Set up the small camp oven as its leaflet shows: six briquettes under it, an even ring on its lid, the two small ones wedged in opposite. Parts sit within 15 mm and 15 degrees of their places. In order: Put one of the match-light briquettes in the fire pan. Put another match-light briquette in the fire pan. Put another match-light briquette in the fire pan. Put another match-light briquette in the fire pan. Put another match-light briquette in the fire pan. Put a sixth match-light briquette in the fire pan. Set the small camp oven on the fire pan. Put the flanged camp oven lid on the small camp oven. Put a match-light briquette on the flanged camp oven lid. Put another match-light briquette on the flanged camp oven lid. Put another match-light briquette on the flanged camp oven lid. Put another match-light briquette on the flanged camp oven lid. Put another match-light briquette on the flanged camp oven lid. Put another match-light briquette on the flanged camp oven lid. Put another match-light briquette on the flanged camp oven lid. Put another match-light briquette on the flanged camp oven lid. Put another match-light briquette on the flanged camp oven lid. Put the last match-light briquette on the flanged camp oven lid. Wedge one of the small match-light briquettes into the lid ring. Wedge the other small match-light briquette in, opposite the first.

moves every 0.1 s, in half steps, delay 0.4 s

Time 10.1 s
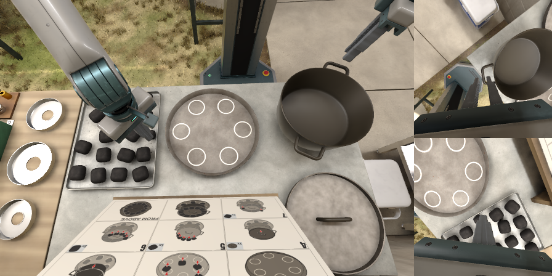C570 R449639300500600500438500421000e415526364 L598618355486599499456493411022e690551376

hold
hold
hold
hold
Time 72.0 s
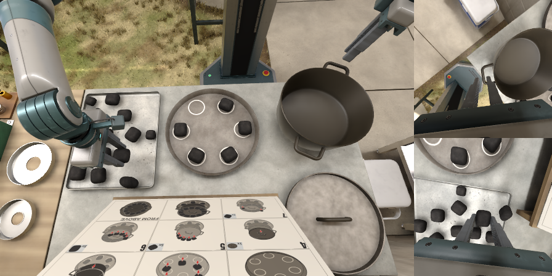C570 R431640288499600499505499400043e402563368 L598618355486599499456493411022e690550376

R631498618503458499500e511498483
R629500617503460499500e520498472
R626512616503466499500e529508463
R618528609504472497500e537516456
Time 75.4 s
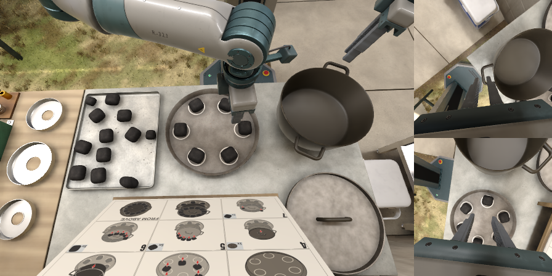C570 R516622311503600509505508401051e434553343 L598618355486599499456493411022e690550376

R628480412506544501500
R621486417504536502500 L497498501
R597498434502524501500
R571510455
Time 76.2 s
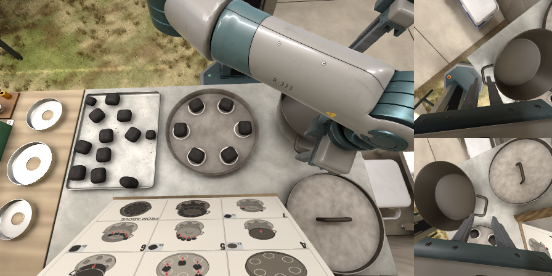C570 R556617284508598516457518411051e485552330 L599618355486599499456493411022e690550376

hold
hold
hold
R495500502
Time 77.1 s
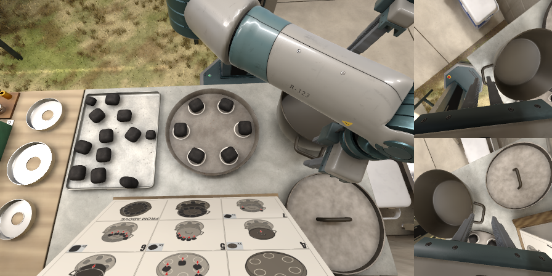C570 R560618281508598515456517412051e493553330 L599618355486599499456493411022e690550376

R498504504500502500471 L499506502
R498514504 L498516499
R499526506 L497528501
R501536507 L494538499
R502550510 L490550502
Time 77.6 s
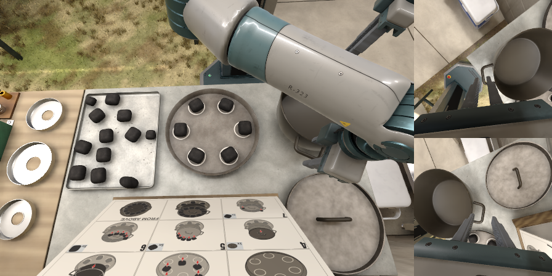C570 R560618281508598515456517412051e492553330 L598618355486599499456493411022e690550375

R503560513e500532500 L488560501
R503558513 L490556502
R502546510 L492546503
R500528509 L494528504
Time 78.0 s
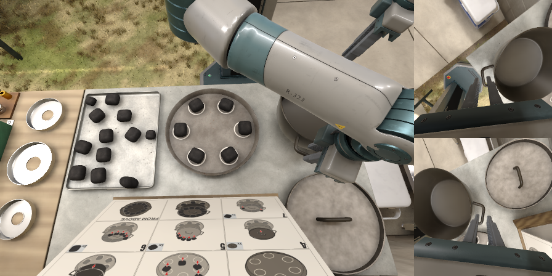C570 R560622281508598515455517412022e492555330 L598622355486599499456493411022e690553375

hold
R498502504 L496504503
hold
L497498501500502500500
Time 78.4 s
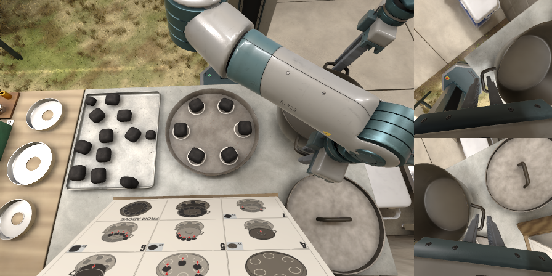C570 R561631283508598516455517412022e492560329 L597631355486599500456493411022e689558373

hold
hold
hold
R498498504500500500478 L499498502500500500478
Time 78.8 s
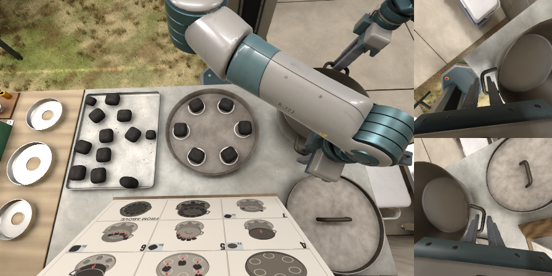C570 R561633283508598515455517412022e491561329 L596633355486599499456493411022e688559372

hold
hold
hold
hold
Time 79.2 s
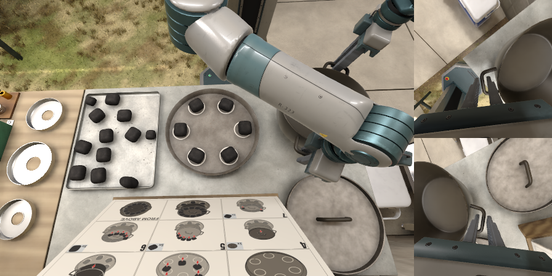C570 R561633283508598515455517412022e491561329 L596633355486599500455493411022e688559372

hold
hold
hold
R497498501
R497490501 L498492504
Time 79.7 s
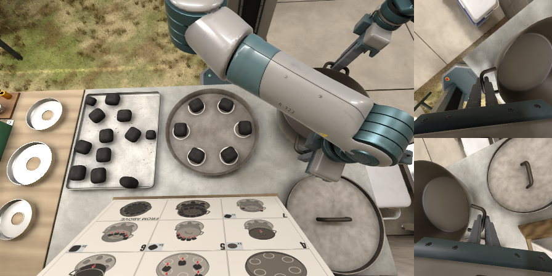C570 R561633284508598516457518411010e491561329 L596633354486599500454493412010e688559372

R497482501 L498482504
R497470501 L498470504
R497456501 L498458504
R496448503 L498452504498496499500
R496448503 L497456505
R496452503 L497458505
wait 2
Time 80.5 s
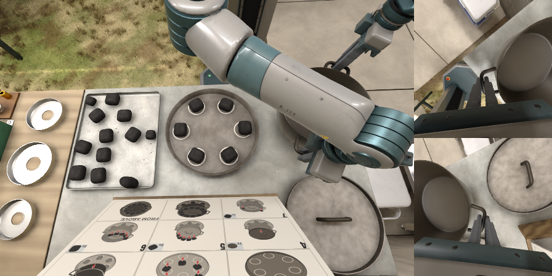C570 R561632283507598516457518412010e491560329 L596631354486599501454494412010e688558372

hold
hold
hold
R495470502 L496476504
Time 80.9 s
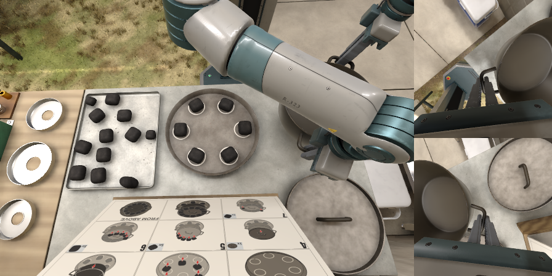C570 R561627284507598516457518412010e491558329 L596626354486599500454493412010e688555372

R489458499 L492464503
R474446498 L477452502e482474482
R453438499498506499500 L460444500e469468467
R421442501498512499500 L442450496498504499500e451466451
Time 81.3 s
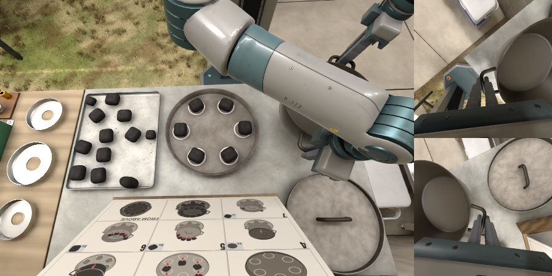C570 R561627283507598516457518412010e491557329 L596626354486599500454493412010e688555372

R390452506500520500500e403478503 L430458488500512500500e442476442
R364466513500530500500e368484511 L431470477500524500500e441484444
R352472521500540500500e349486521 L437478469500532500500e443494448
R347478529500546500500e339490532 L445486462498540499500e443496452
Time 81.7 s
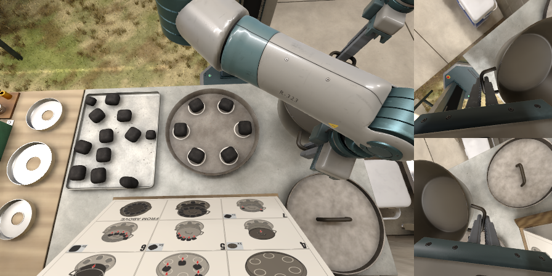C570 R557621283507598516456517412010e488555329 L593621354486599500453493412010e686552370

R348480537501550498500e340490544 L450488457498542499500e449502455
R350480542501552498500e347492552 L451488451497544501500e446504456
R353480546500552500500e355494560 L448486448497544501500e440504455
R356480547500552500500e363494566 L445486444497544501500e434502454
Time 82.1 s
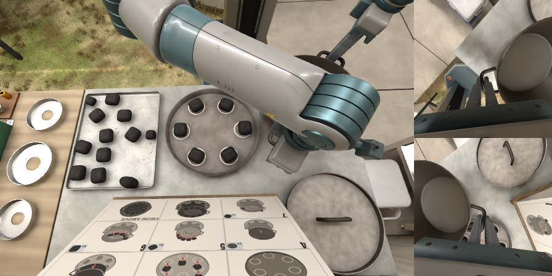C570 R536619285510599514444517419010e468552331 L582618350486599502441494420010e676549361

R359482551500552500500e371496572 L442488442500544500500e430502452
R364482554500552500500e377496578 L437488438500544500500e421504452
R368482555500552500500e384498581 L435488437498544499500e414504453
R373482558500552500500e392498587 L431488432497544501500e411504454
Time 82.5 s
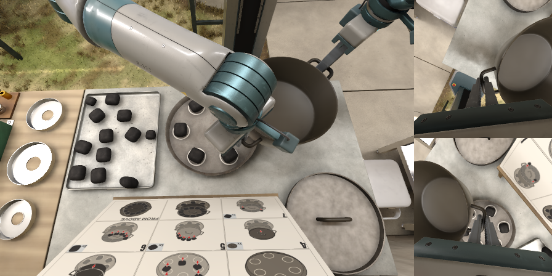C570 R513618291513599511424517437010e442551339 L574618341487599506421493438010e667550353

R379482561501552498500e399500591 L427486431497544501500e404502455
R381482560503552499500e407500593 L423486431497544501500e399506457
R384482559502550501500e416504594 L416488432497542501500e393506459
R388488550502542501500e427506589 L409494440497536501500e387506462
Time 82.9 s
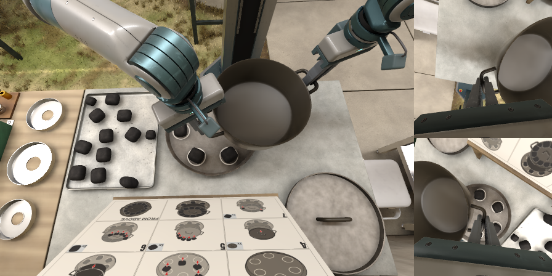C570 R491618299516599506410517460010e420551352 L563618331489599510408494462010e655551346

R394498539500534500500e440512577 L408504452497526501500e388510469
R416522526500522500500e459518556 L426524470497516501500e413522477
R444544515e477524529 L450546484e436534486
R471552508502508501500e490524511 L477554493e468536493
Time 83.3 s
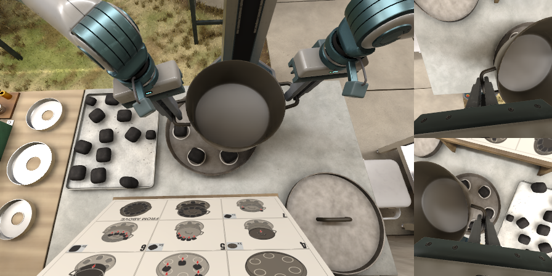C570 R472618308517598502403517485010e404552367 L550618320492599512401493487010e639552339

R491546505e501520498 L495550497e481534493
R498534504e503516495 L503536499e488524496
R500522504e503512495 L504524502e492520498
R499508506e503510495 L503510504e496510500
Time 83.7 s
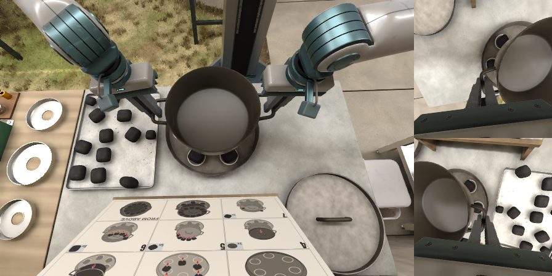C570 R458625312518598500402518496010e395555379 L538624315493599513400493498010e624555334

Re503506495 Le495510497
Le495508497
R499498502e506498492 L504498502
Re506496492 Le495500497
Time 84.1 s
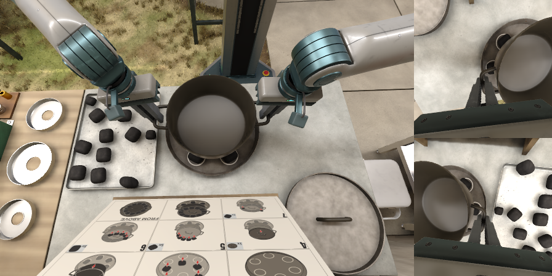C570 R458632311518598500402518496010e394558379 L537631314493599512400493499010e623560334

hold
hold
hold
R501488503500502500500 L502488501500500500500
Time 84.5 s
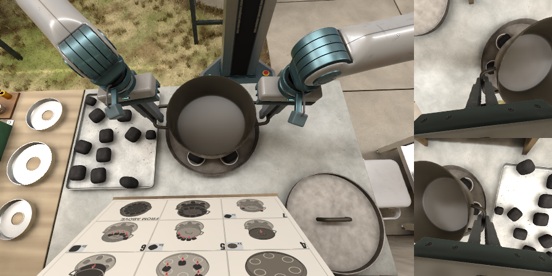C570 R458632312518598500402518496010e394558379 L537632314492599512400493499010e623561334

hold
hold
hold
R501486503 L503486504
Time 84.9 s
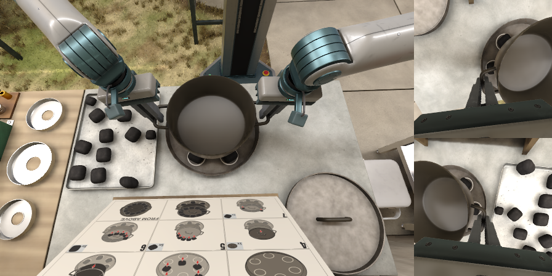C570 R458632312518598500402518496010e394558379 L537632314492599512400492499010e623561334

hold
hold
hold
hold
hold
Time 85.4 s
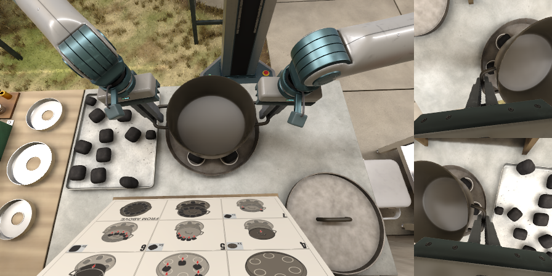C570 R458632312518598500402518496010e394558379 L537632314493599512400493499010e623560334

hold
hold
hold
R503496504500500500514 L503496504500500500514
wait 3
R499496502502502501500 L503498499500498500500
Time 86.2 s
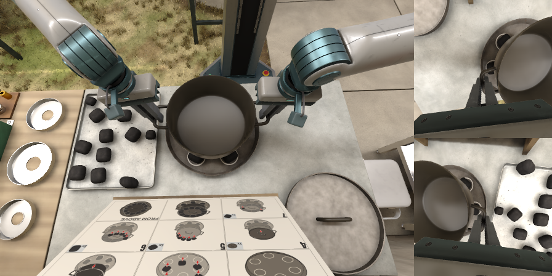C570 R458632312518598500402518496010e394558380 L537631314493599512400493499010e623560334

R495480502501504503500 L504478497500496500500
R487452496 L512448488500492500500
R474420485 L525414472496490498500
R459416457494502504500 L542410447490476497500
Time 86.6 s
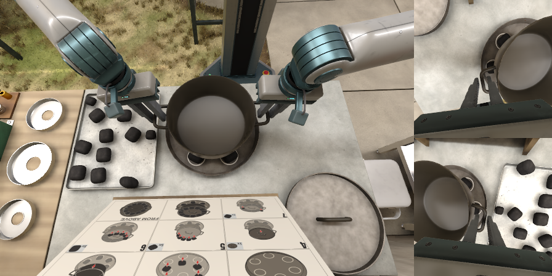C570 R458631312518598500402518496024e394558379 L537631314493599512400493499024e623560334

R442444423488502507500 L563438417479454497500
R431484392483502512500e523490467 L575478397471432499500
R426520374480502514500e530500457 L583512387463416502500
R425540367477502515500 L583530387461408507500
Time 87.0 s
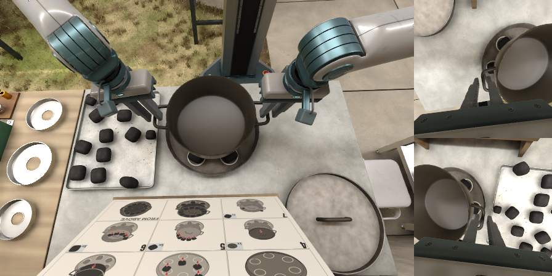C570 R456626311517598500402517497024e394556380 L539625312492599511400493496024e624557334

R423552366474502516500 L581538390457406515500
R424554369474502516500 L580536392456406521500
R427554373474502516500 L580538392456408525500
R436548386480502514500 L580538392457410532500
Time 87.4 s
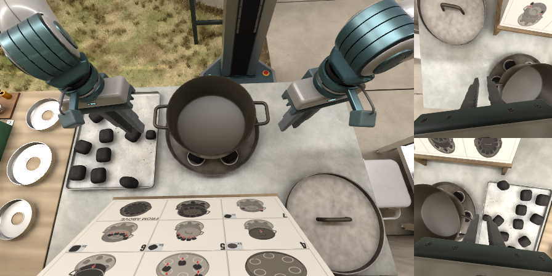C570 R446620296513599493401513497024e397554376 L549619297493600496406491466024e631551336

R449538408 L580538392456414539500
R466526438490500506500e535516461 L580540392456418543500e553570524
R481514466e520508477 L583540391460426545500
L578536400465440539500
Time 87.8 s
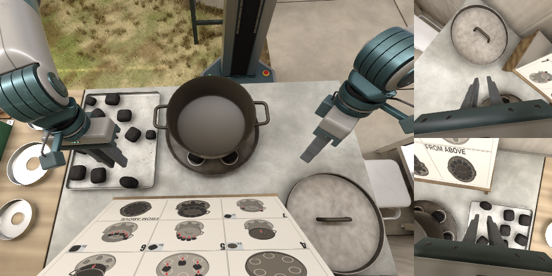C570 R433629275505598481400505497024e402558369 L561625279493595469437472428024e642556339

L568532417475462528500
L549524442486480515500
L528514467
L513506487496496503500
